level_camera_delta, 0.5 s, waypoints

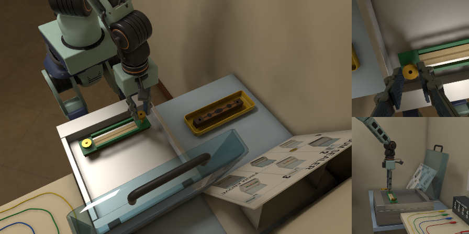R -80 617 463, 0 100 1, -85 0 -53, 26. Base. Camera 805, 3 81 58, 100 -4 0

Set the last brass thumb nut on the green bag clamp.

R500512499500500500474 B500500500
